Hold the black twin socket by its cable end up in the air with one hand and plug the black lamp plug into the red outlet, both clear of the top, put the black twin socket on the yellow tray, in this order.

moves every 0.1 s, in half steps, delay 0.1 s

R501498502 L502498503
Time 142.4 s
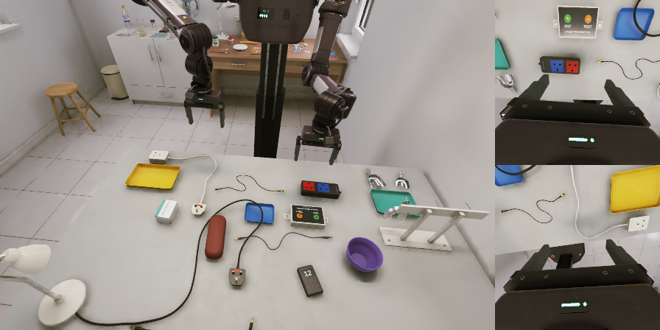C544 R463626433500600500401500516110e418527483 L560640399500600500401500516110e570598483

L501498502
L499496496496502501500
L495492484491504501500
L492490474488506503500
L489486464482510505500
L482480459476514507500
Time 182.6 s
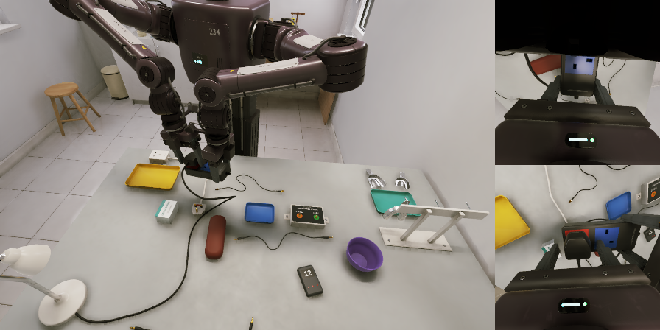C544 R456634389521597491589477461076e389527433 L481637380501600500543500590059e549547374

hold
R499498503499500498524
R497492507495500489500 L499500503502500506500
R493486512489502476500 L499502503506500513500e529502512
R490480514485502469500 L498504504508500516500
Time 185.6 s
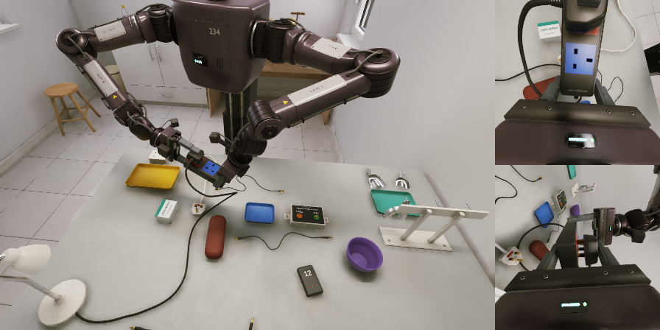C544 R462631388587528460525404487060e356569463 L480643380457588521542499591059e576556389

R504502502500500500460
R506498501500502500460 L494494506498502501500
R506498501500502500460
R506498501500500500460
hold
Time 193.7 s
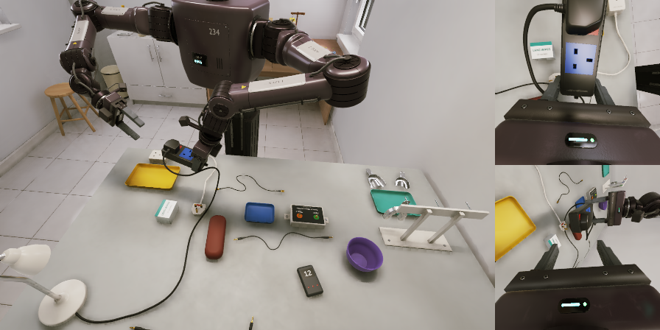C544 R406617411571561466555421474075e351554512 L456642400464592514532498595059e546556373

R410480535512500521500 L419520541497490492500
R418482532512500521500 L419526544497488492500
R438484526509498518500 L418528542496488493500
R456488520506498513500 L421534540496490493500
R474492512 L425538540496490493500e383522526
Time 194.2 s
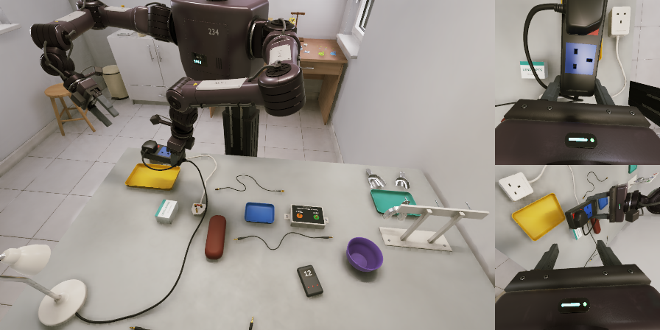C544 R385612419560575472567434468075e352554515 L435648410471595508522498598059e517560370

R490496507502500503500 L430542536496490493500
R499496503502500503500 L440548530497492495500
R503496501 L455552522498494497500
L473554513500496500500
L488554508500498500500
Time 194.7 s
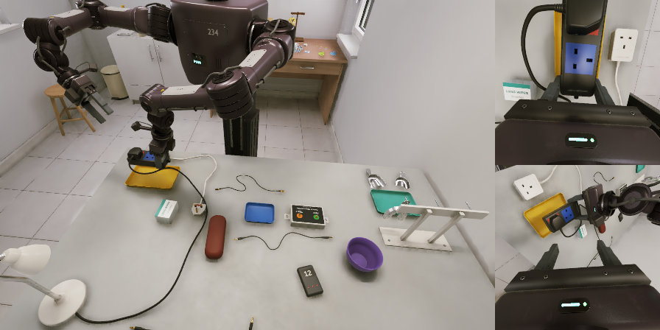C544 R381612421557577473570437467075e352553515 L416662419478598503513500599059e491568380

L498534504
L501510502499500503500
hold
hold
hold
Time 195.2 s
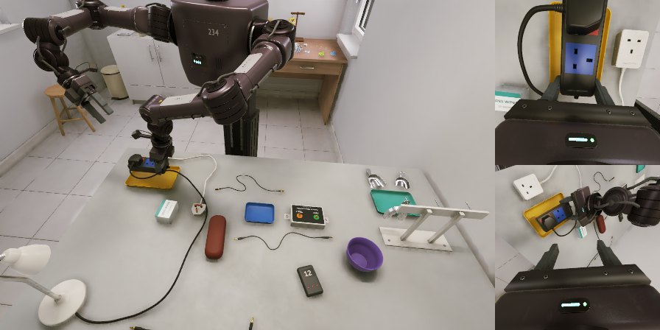C544 R381611421557578474570437467075e352553514 L414670420478598503512500599059e488573382

hold
L503496501
R506498501
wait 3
L504518499e493506507
L504540499e492516510
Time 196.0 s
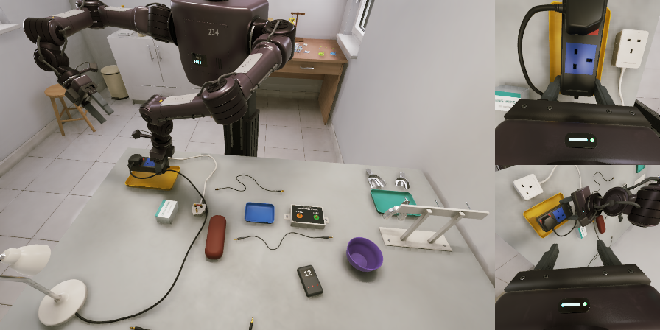C544 R382611421557578474570437467075e352553514 L414670419478598503512500599059e488573382

L504544499
L503538501
L503532501498498501500
L504528502
L503520501
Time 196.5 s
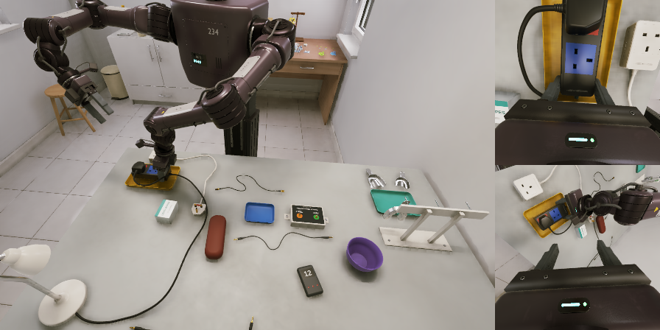C544 R382611421557578474570437466075e352553514 L415682419479598502511500599059e487579385

L503514501501500502500
L503506501
hold
hold
hold
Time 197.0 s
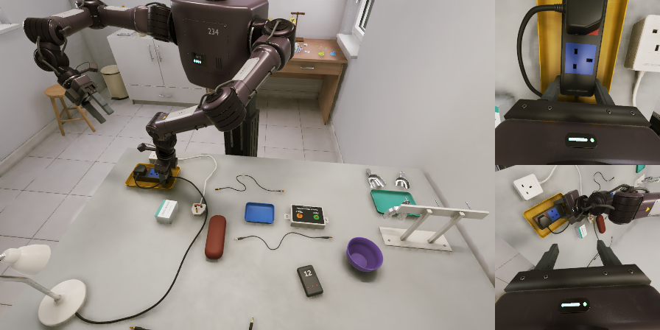C544 R382611421557578473570437467075e352553514 L415685419478598503511500599059e487580385

L503498501500500500516
hold
hold
hold
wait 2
L503486501
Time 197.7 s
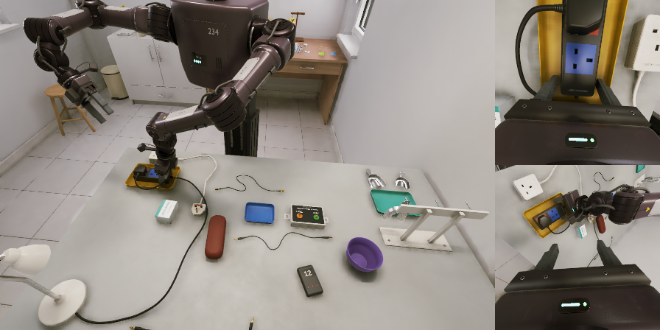C544 R382611421557578474570437467075e352553514 L415685419478598503511500599075e487580385

L504462499
L507442500e503466486
L508432502
R504498502 L507420500
L510410501
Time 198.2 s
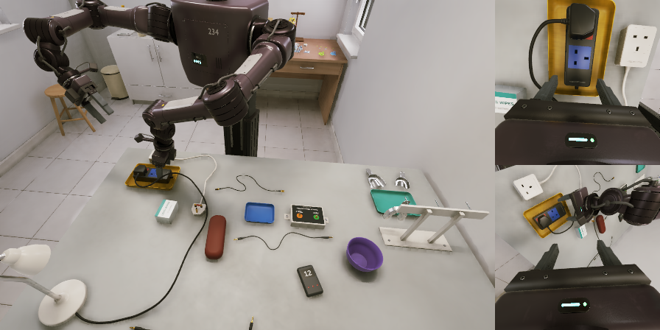C544 R382611421557578474570437467075e352553514 L416672419478598502511500599075e489574382

L510402501e509444485
L510396501
L508418502
L506460501
hold
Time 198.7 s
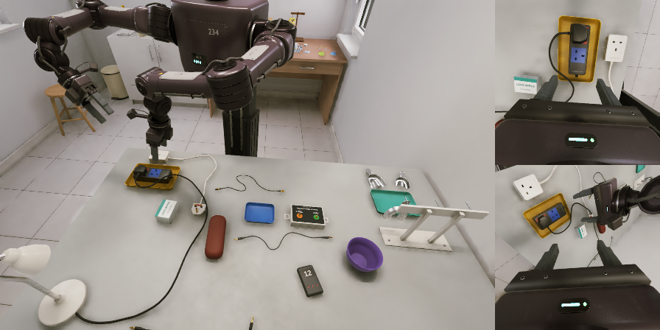C544 R382611421557578473570437467075e352553514 L418647419478598502511500599075e492560378

hold
hold
hold
hold
L504500502
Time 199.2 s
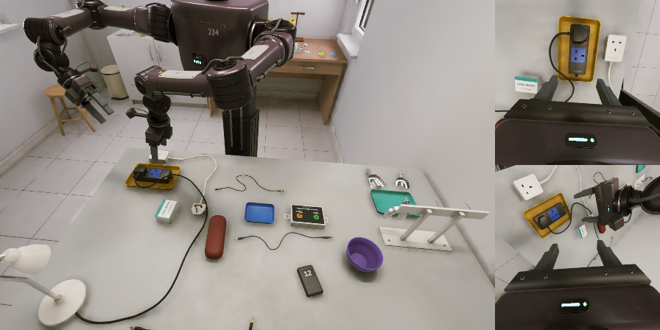C544 R382611421557578474570437467075e352553514 L418648419478598503511500599075e492560378

hold
hold
hold
hold
hold
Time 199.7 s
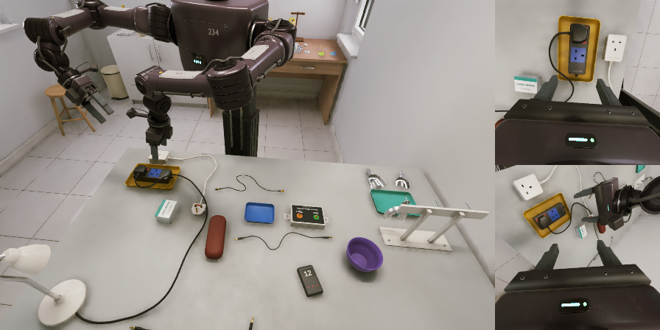C544 R382611421557578474570437467075e352553514 L418648419478598503511500599075e492560378

done
